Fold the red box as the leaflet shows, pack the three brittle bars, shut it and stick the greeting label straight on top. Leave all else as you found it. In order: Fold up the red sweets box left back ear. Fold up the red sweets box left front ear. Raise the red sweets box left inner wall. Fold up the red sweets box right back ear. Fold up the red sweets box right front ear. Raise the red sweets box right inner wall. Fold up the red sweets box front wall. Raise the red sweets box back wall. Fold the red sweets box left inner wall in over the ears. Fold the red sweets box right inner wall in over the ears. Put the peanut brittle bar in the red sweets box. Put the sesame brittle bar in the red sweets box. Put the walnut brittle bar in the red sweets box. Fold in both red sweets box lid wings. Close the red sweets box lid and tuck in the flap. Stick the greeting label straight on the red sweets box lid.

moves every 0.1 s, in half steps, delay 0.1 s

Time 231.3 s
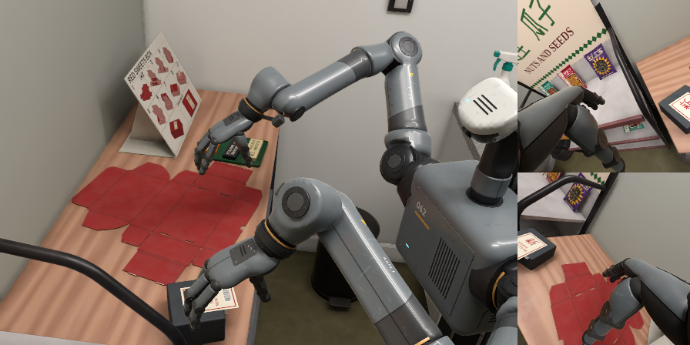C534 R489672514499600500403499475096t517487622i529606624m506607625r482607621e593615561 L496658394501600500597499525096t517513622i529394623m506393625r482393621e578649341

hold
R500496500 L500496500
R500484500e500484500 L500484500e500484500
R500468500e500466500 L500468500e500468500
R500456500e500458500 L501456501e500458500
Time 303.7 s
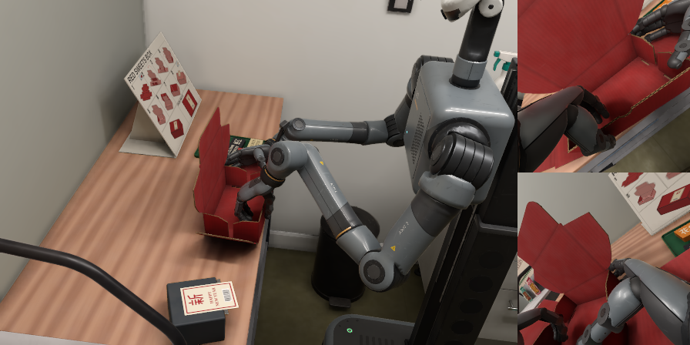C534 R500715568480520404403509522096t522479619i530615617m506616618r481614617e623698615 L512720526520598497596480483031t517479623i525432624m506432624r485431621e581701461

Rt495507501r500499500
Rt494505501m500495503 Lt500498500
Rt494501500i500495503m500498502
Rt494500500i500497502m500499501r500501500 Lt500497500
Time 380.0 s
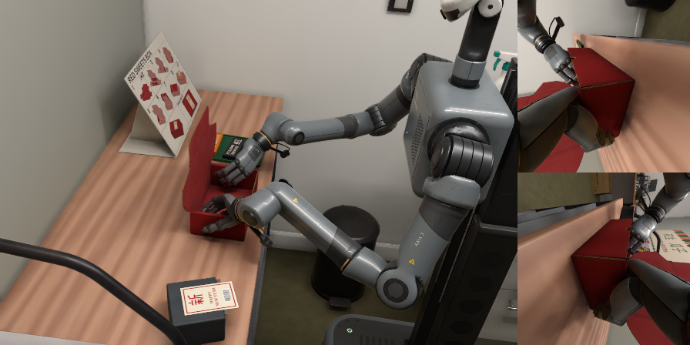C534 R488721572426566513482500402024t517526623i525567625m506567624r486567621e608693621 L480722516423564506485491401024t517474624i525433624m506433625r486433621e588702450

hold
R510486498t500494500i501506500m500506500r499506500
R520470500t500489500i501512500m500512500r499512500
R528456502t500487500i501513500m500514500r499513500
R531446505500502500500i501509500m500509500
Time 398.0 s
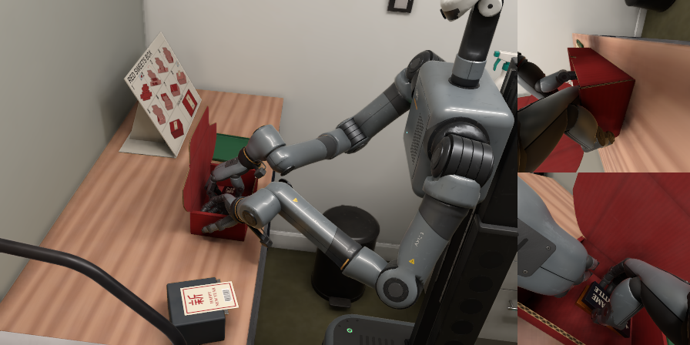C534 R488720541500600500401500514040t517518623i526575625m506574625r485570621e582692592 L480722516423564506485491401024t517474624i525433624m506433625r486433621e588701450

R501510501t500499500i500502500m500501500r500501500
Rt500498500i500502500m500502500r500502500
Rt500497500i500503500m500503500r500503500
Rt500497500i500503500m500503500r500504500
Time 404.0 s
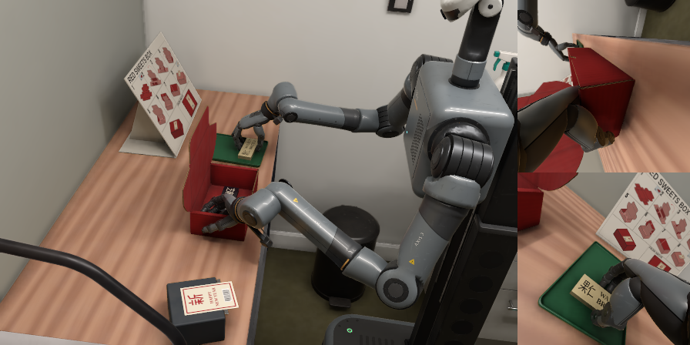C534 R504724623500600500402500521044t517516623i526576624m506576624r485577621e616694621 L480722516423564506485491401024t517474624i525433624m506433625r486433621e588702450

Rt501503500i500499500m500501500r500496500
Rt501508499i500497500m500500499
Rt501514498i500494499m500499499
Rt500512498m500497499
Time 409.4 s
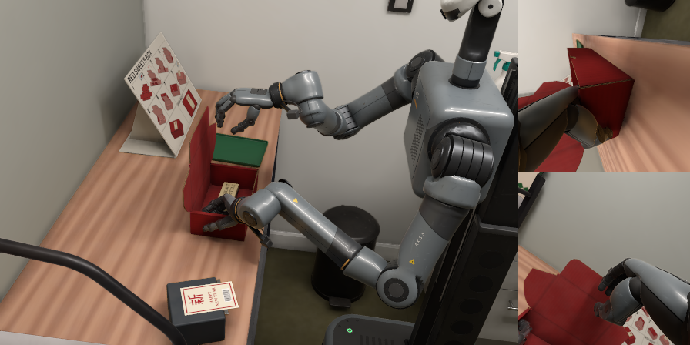C534 R489659544449586504415449512025t517527623i525569624m506569625r485570621e575685599 L480722516423564506485491401004t516466623i524445624m506446624r487448622e588702451

R428478508500500528500 Lm500512494r501508496
R421504510502500521500 Lt505463481
R448528508502500513500
R480542503t500503500i500496500m500496500r500498500e514508511
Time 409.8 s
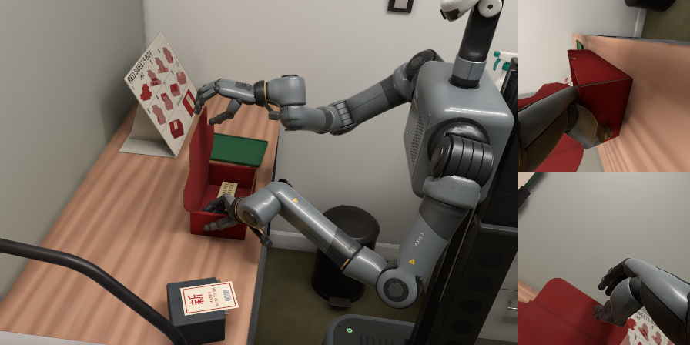C534 R475654545435576505425435511030t516524624i526570625m506570625r485570621e572682601 L480722516423564506485491402003t517466623i524445624m506446624r487448621e588702451

R496548501t500505500i499494500m500494500r500496500
R499544501t500505500i499494499m500494499r500496500
R500530500500500503500t500504500i499493499m500494499r500496500
R503510500500500508500t500504500m500494500r500496500
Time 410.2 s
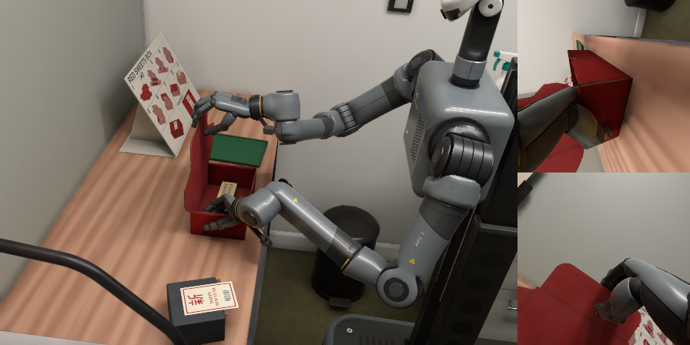C534 R472665546433574505427433511019t516529624i525564625m506564625r486566621e576685602 L480722516423564506485491401003t516466623i524445624m506447624r487448621e588702451

R506502500500500508500t500504500i500496500r500496500
R506502500500500508500t500504500i500501500m500495500r500496500
R506500500502498510500t501500500m500494500r500496500
R507502498502500510500t500499500m500494500r500496500
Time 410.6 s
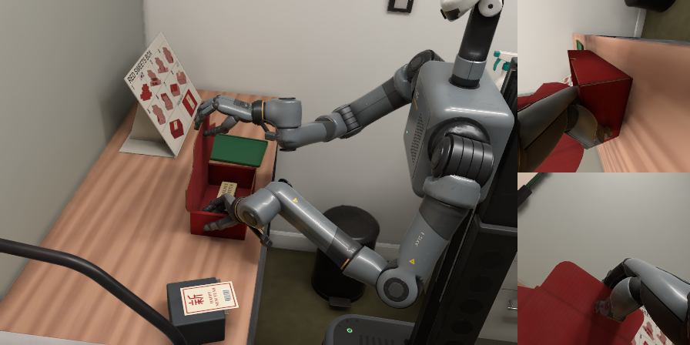C534 R473665546428569506431428510011t516532624i525561625m506557625r486562621e578686603 L480722516423564506485491401003t516466623i524445624m506447624r487448621e588702451

R507502498502500510500m500495500r500496500
R508504497502500510500t501516496i499493498m500497498r501494500
R511506500502500510500t504530488i499485495m500494496
R514508500502500513500t506539481i498480492m500491494r500494498
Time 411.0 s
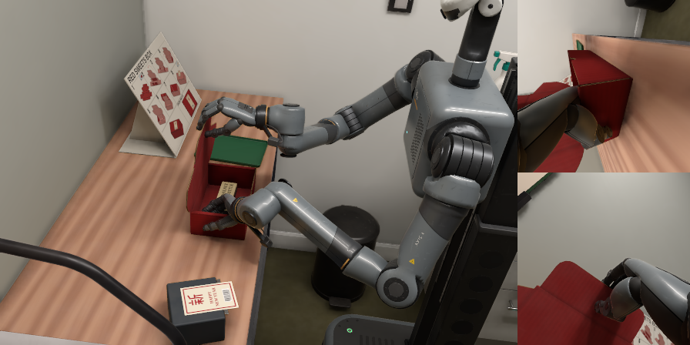C534 R475666545423564506437423509006t516534623i525559624m506554625r487557621e581688604 L480722516423564506485491401003t516466623i524445624m506447624r487448621e588702451

R516510498503500517500t505534482m500489493r501492497
R518514498503500523500t505532483m500487493r501492496e521510515
R521522498503502525500e523510517
R518530498503502528500t506531484
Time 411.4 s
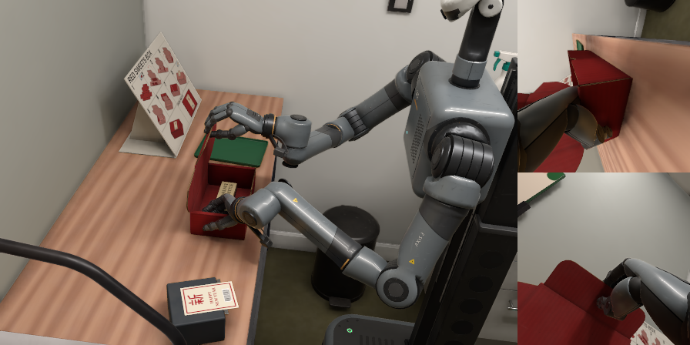C534 R478667545416554507446416508000t516540622i524556623m506554624r487556621e585690606 L480722516423564506485491401003t516466623i524445624m506447624r487448621e588702451

R514538500503500528500t506530485
R511546500505500530500
R503552500503502528500t505526486i499484493m500485491r501491496
R497554500503500525500t504520491i499487495m500488494r501493497
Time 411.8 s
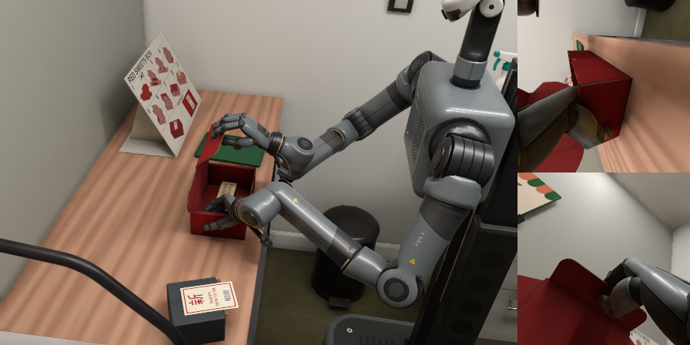C534 R482671544406534509466406504000t516543621i524557623m506556625r487557621e589691610 L480722516423564506485491401003t516466623i524445624m506446625r487448621e588702451

R500544500502500516500t501507497i500496499m500496498r500498500
R506534497500500506500t500501499i500502500m500500501r500502501
R501532499499500501500t500501499i500503500m500501500r500503501
R494532500t500500499i500502500m500501500r500503500
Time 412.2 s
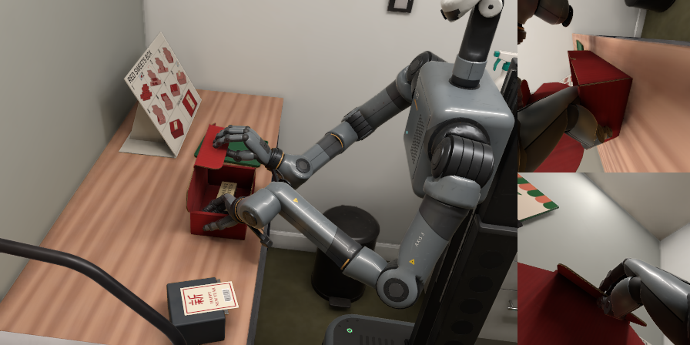C534 R483678544403520510480402503001t516540622i524557623m506558626r487557621e590691610 L480722516423564506485491401003t516466623i524445624m506447624r487448621e588702451

R487530502t500499500i500501500m500499499r500502499
R484530502t500495500i500504500m500502498r500505499
R482528502t501486501i501511500m500507497r499510499
R482526502t501483501i501512500m500505496r499510499 Lt505463482m500511494r501509496
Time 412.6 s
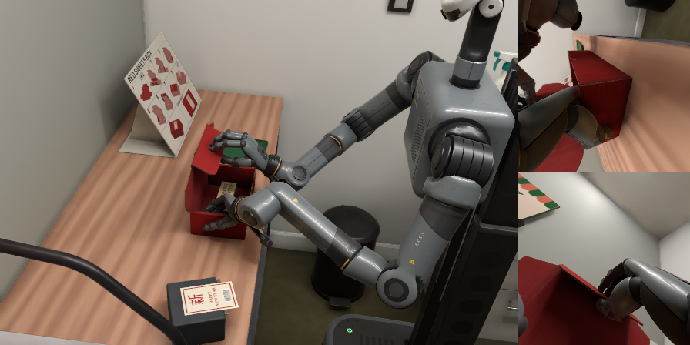C534 R482684544402519509481402503015t516536622i525565624m506569627r486564621e589691609 L480722516423564506485491401003t516466623i524445624m506447624r487448621e588702451

R487518502t501489501i501510500m500501496r499508499
Rt500496501i501506500m500497497
Rm500494498
Ri500501500m500492498r500499500
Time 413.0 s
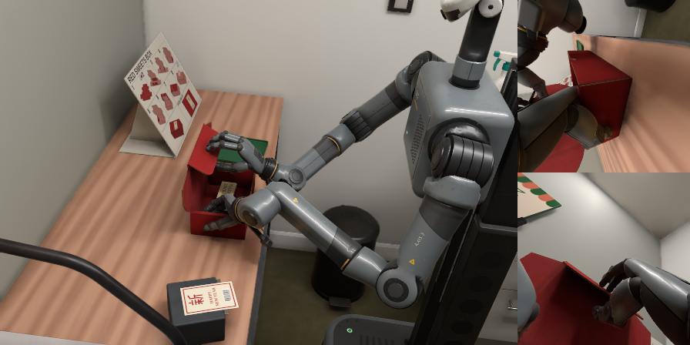C534 R480686544402520509480402503038t517523623i526578624m506578624r485574620e588691608 L480722516423564506485491401003t516466623i524445624m506447624r487448621e588702451

Ri500496500m500490498r500498500
Ri499494500m500489498r500497500
Ri499493500m500488498
Rm500487498r500498501
Ri500496500m500488498
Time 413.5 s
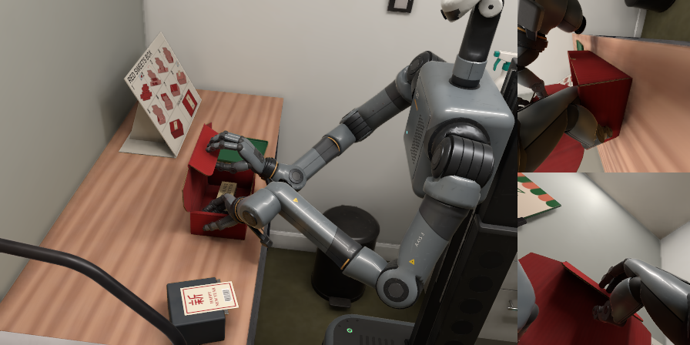C534 R480686544402520509480402503035t517523623i526574624m506575624r485572620e588691608 L480722516423564506485491401003t517466623i524445624m506447624r487448621e588702451

Ri500497500m500488498
Ri500499500r500499500
hold
hold
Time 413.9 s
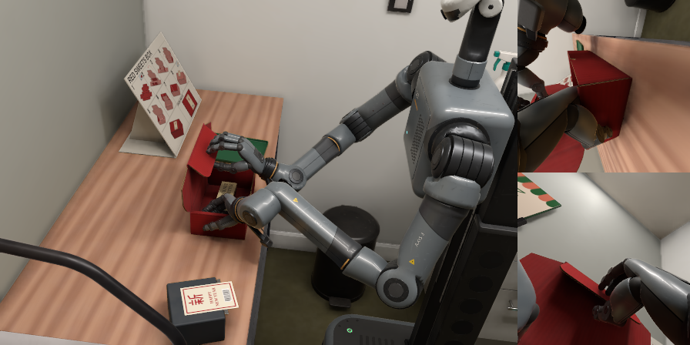C534 R480686544402520509480402503029t517523623i526570624m506569624r485571621e588691608 L480722516423564506485491401003t516466623i524445624m506446624r487448621e588702451

R503500503t500499500i500501500m500495499r500501500 Lt505465483
R533474507t500498500i500502500m500497499r500502500 Lt502482494i499510496m500505498r500504498
R560450510499502496500m500499499 Lt500501500i500499500m500499500r500499500
R555464509497504483500m500501500e540508522
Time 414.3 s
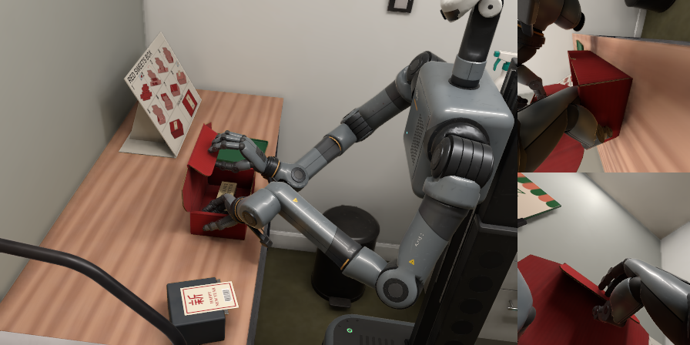C534 R483684545403521509480402503029t517522623i526571624m506566624r485571621e590692610 L480722516423564506485491401004t517466623i524445624m506446625r487448621e588702451

R537492508494506472500m500502500 Lt500501500i500498500m500498500r500498500
R526508505492506465500m500502501 Lt500501500i500498500m500498500r500498500
R521512504494506463500m500502500 Lt500502500i500497500m500497500r500497500
R520514503494506463500m500501500 Lt500508500i501491500m500490500r499489500
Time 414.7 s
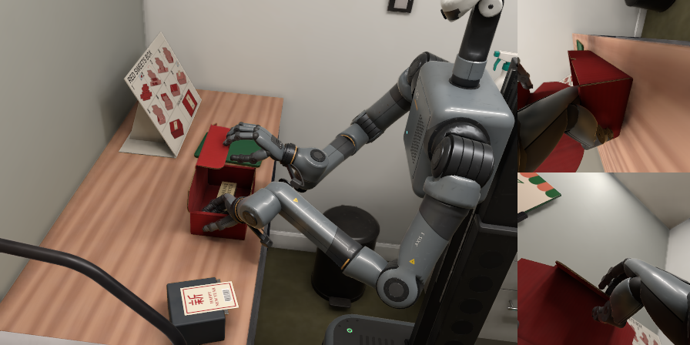C534 R493681546409539511462408508033t517521623i526572624m506569624r485572621e599695611 L480722516423564506485492401009t517469624i524442625m506444625r487446622e588702451

R518518504492508465500m500501500 Lt500512500i501485500m500486500r499484500
R517520503492508465500 Lt500508500i501488500m500487500r499488499
R514522500494506463500e500510472 Li501494500m500493500r499491499
R510524498492506462500e492508470
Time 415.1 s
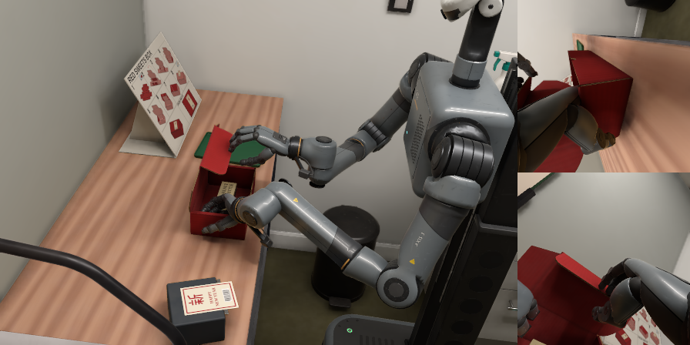C534 R497685547421560513441420514034t517521623i526572624m506573625r485572621e603699606 L480722516423564506485492401029t517477624i526431625m506433625r486433622e588702451

R507524498494508463500
R506522497494508463500
R506524497492506465500
R506524497492506465500 Lt500499500
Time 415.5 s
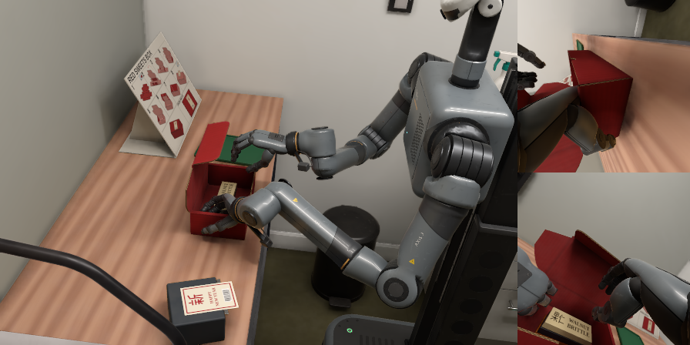C534 R500691547442580512422441521034t517521623i526572624m506572624r485572621e601701598 L480722516423564506485491401035t517479624i526428625m506428625r485427621e588702451

R506524497494506463500e477498466
R504522499495502468500e472492486
R503518500497494475500e480492500
R501506504501482487500
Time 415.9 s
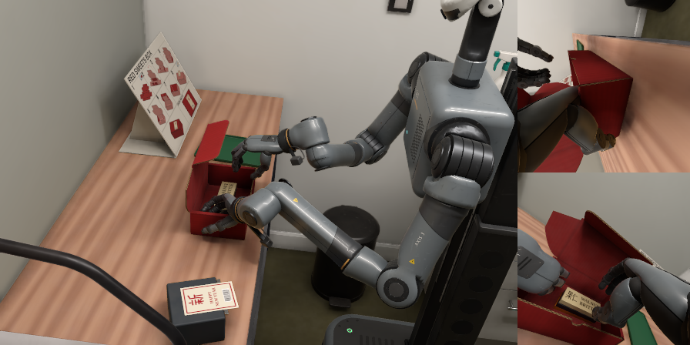C534 R502698546469595509409468527034t517521623i526572624m506572624r485572621e596701592 L480722516423564506485492401034t517478624i526428625m506428625r485427621e588702451

R502498507503470497500 L503498500
R502496507503464503500 L507496498
R502496507503462503500 L510492498
R500496506503462503500 L514488497
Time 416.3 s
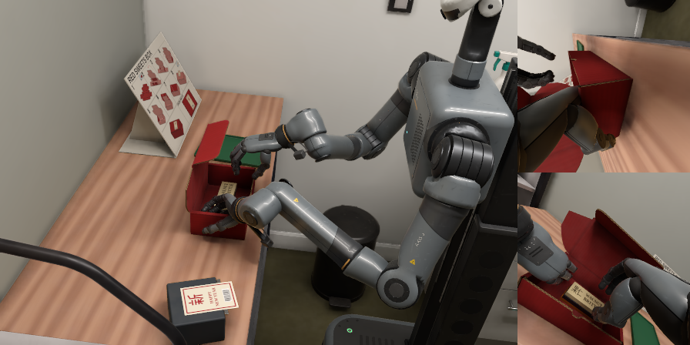C534 R502698547473596504404473508034t517521623i526572624m506572624r485572621e597700598 L481721516423564506485492401034t517478624i526428625m506428625r485427621e589702451

R499494507503462503500 L518486495
R500494508503462503500 L521484495
R502496507503462503500 L520484497
R502496507503464503500 L520484497
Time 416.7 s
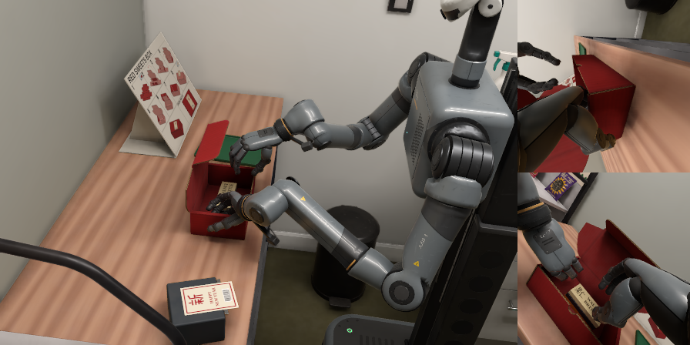C534 R502697548471596500406471482034t517521623i526572624m506572624r485572621e600697608 L484719515423564506485492401034t517478624i526428625m506428625r485427621e591702449

R499496507501464501500 L518486495
R499496507501462501500 L518484495
R499496507504462501500 L517482497
R500496506504464501500 L515480496501502501500
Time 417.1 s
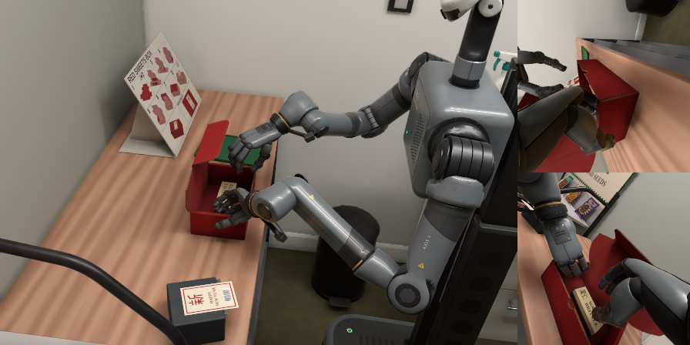C534 R502696549470595492417470452034t517521623i526572624m506572624r485572621e600692618 L489715514423564506485492401034t517478624i526428625m506428625r485427621e594702448

R499496507501464501500 L515480496
R499496507501462501500 L513480496504506504500e513500493
R499496507503462503500 L510478496507510507500
R500496506503464503500 L508478494509510508500
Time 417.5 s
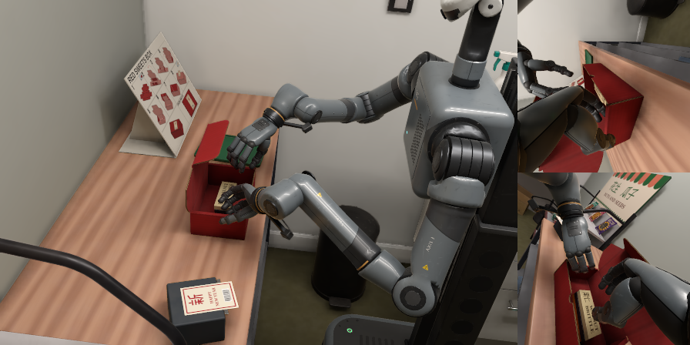C534 R502696551472595487435471430034t517521623i526572624m506572624r485572621e598683627 L492710514422562509483493402034t517478624i526428625m506428625r485427621e596702446

R500496506503464500500 L507478493507510510500
R500496506503462500500 L506476494507510510500
R499496507503462503500 L504478493507510507500
R497496509503464506500 L503478491507510507500
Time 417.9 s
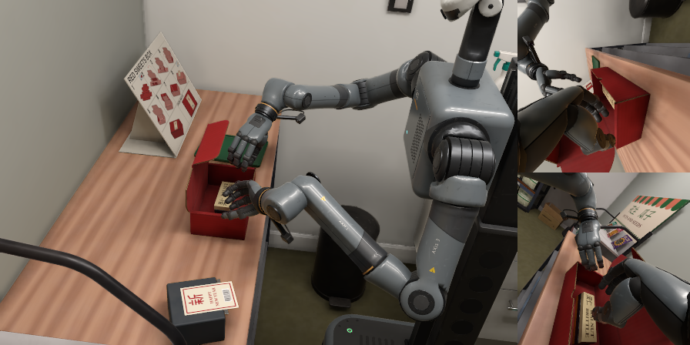C534 R502695552474595483454472416034t517521623i526572624m506572624r485572621e593675632 L493706513419557518477497403034t517478624i526428625m506428625r485427621e598701442

R497496511503468508500 L501478490507510510500
R495496520502476518500 L501480487507510510500
R492496528499484530500 L498480484509510508500
R492498534499488535500 L497480483507510507500
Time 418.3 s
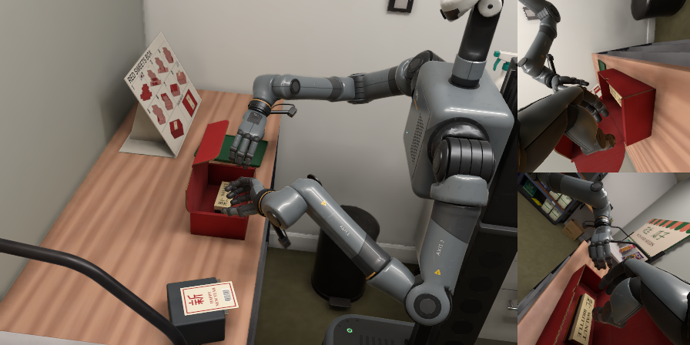C534 R501694555472593478481472406034t517521623i526572624m506572624r485572621e591672633 L494700511417549528469501405034t517478624i526428625m506428625r485427621e599699437

R491500536499490535500 L496482485506510508500
R489500534499488535500 L494484483507510510500
R488500533499488535500 L491486480509508508500
R488500533499488535500 L490486479507508507500
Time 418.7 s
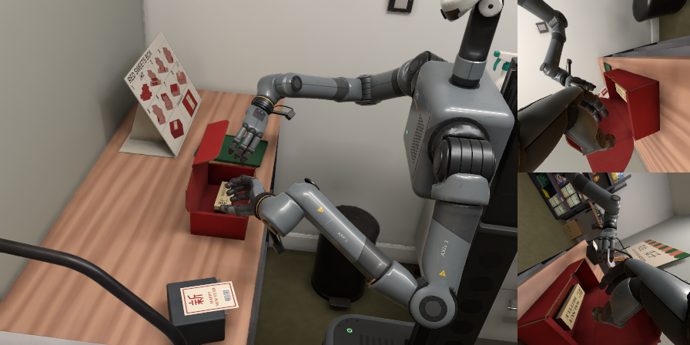C534 R498693562450582473498468405034t517521623i526572624m506572624r485572621e599674635 L493696507417542537461504408034t517478624i526428625m506428625r485427621e599697433

R489500534501488537500 L490486482506510508500
R489498534501488537500 L486486486507510510500
R489498534499488535500 L481488488507510510500
R488498533499490535500 L480490489509510508500
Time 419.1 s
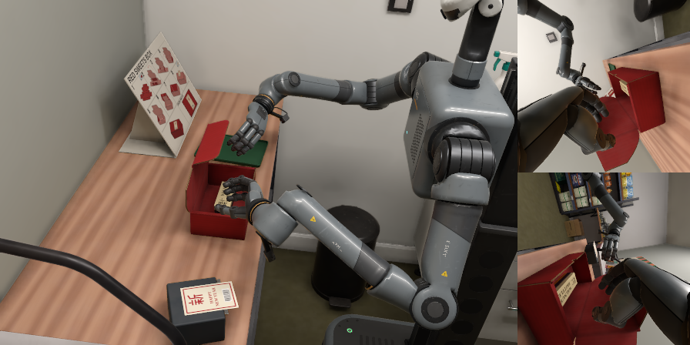C534 R495692569432566468516470406034t517521623i526572624m506572624r485572621e604678634 L490692504417534545455506411034t517478624i526428625m506428625r485427621e598696432

R488498533499490535500 L479492490509510508500
R489496534499488535500 L476492493506510508500
R489496534501488537500 L476494496506510508500
R486494534499488538500 L476496496509510508500
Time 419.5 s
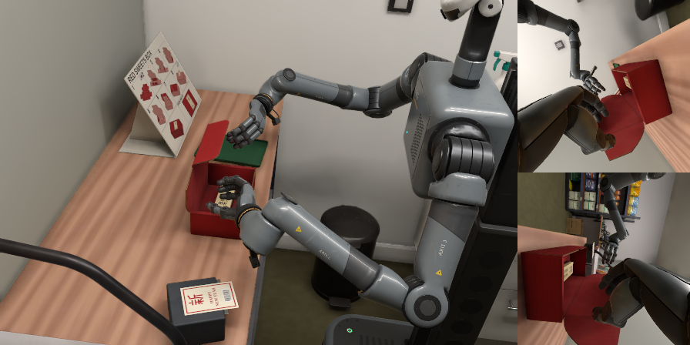C534 R492691576420545461531475408034t517521623i526572624m506572624r485572621e607683631 L485690502419526553447508415034t517478624i526428625m506428625r485427621e593696433

R486492534499488535500 L476496496509508508500
R488492533499488535500 L480496497506508508500
R489492531501490534500 L486496497506510508500
R493494518499494521500 L493498499
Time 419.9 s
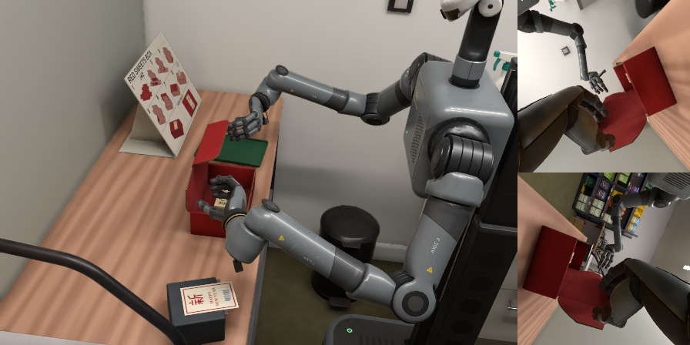C534 R489688584415522453545485412034t517521623i526572624m506572624r485572621e605687626 L480689501422517560441509420034t517478624i526428625m506428625r485427621e587696436

hold
R500500500
hold
hold
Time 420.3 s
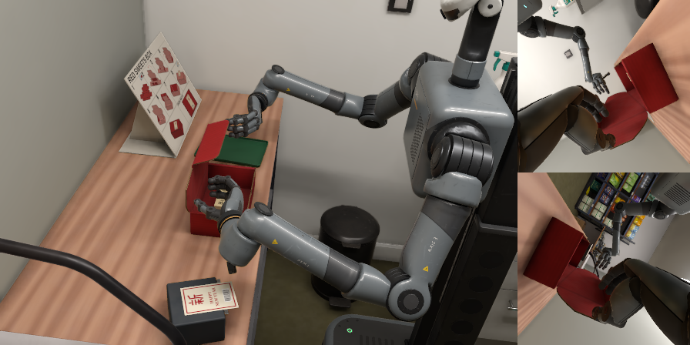C534 R488687586414513450549489413034t517521623i526572624m506572624r485572621e604688625 L480688501423515562439509422034t517478624i526428625m506428625r485427621e586695437

hold
R500502500
hold
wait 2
R476502507e476488502 L472502500
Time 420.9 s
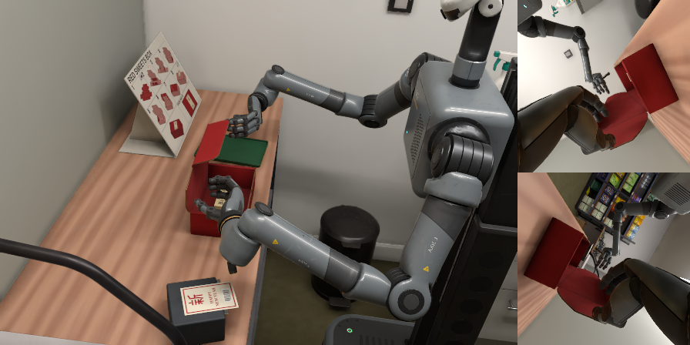C534 R488688586414514450549489413034t517521623i526572624m506572624r485572621e604688625 L480688501423515562439509421034t517478624i526428625m506428625r485427621e586696437

R452504512 L443504501501502501500
R441504512500498500500 L432504504503508500500
R446504504500494500500t500503500i500498500m500497500r500497500 L439504508501516499500t500497500i500502500m500503500r500502500
R466500484497484500500t500505500i500496500m500495500r500495500 L468500522503524500500t500495500i500505500m500505500r500504500
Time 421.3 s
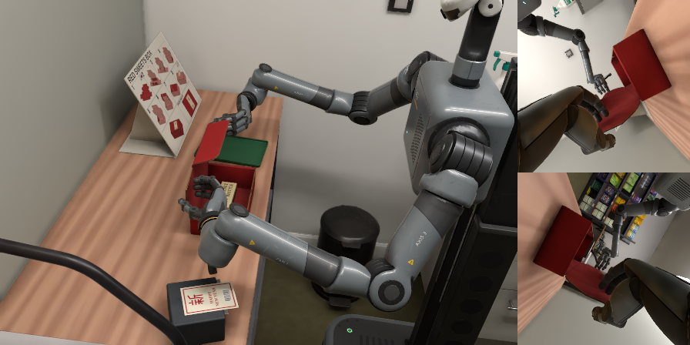C534 R479688588415513449550489414034t517521623i526572624m506572624r485572621e595685624 L468689502426514566435510424034t517478624i526428625m506428625r485427621e576693441

R485498469497478500500m500495500r500495500 L493498533506530500500t500495500m500501500r500504500
R498498473497482500500t500504500i500496500m500498500r500495500 L506498525504522499500t500495500i500505500m500498500r500504500
R504500487500490500500t500504500i500496500m500502500r500495500 L510500513501510499500t500496500i500505500r500504500
Ri500496500m500502500r500495500 L510500504t500496500i500505500r500504500
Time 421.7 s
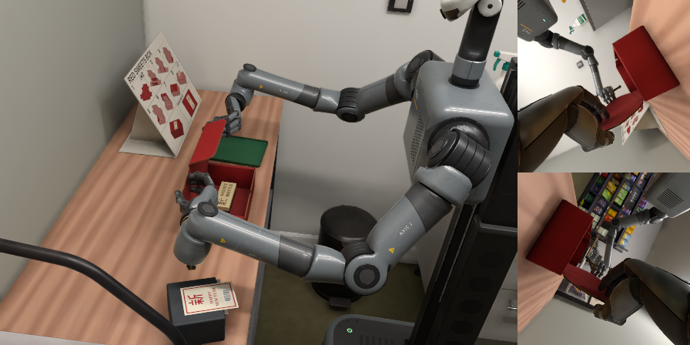C534 R476688583423512438561487422024t517527623i525567624m506567624r486566621e584680620 L467689508438512578423513437024t517472624i525434625m506430625r486432621e564687446

R504498499500500500500t500503500i500496500r500495500 Lt500501500i500505500r500504500
Rt500501500i500496500r500494500 L503500500t500501500i500505500r500504500
Rt500499500i500496500r500500499 L503500500i500505500r500504500
Ri500496500r500501499 L503500500i500505500r500504500
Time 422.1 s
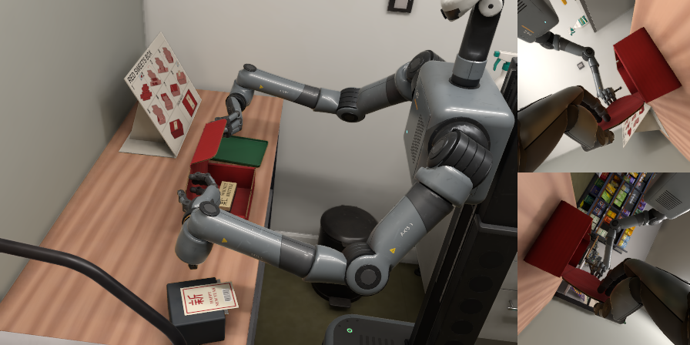C534 R476688582423512437562488422020t517529624i525562624m506569625r486561622e584680619 L468689508439512578423513438021t517472624i525440625m506429625r486437621e564687446

Ri500496500 L503500500i499505500r500504500
Ri500496500 L503500500i499506500r500499500
R501500499i500495500 L503500500t501490498i500504498m500503499r500501500
R501500499i500495500 L503500500t503475492i499511495m500507498r500503499
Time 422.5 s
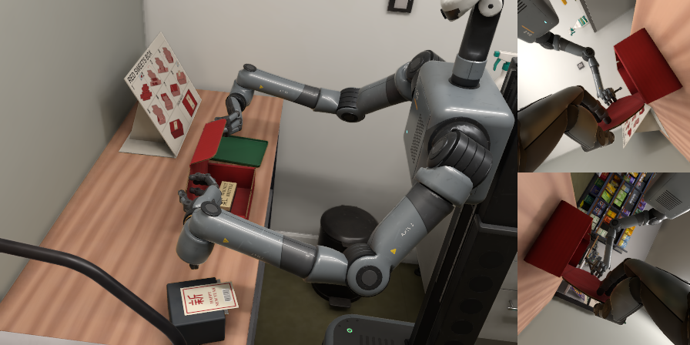C534 R476688582423512437562488422019t517528624i524557625m506569625r486563621e584680619 L469689508439512578423513438020t516473624i524445626m506429625r486439621e565687445

R504500499i500495500 L503500500t505463484i499518490m500511496r500505498
Rt501515496i500494497m500496499r500499500 L503500500t504468484i498521489m500509497r500506498
R504500499t503529489i499487493m500492497r500497499 L503500500t504473487i498524488m500507498
R504500499t505537483i499482490m500489496r500495498 L503500500
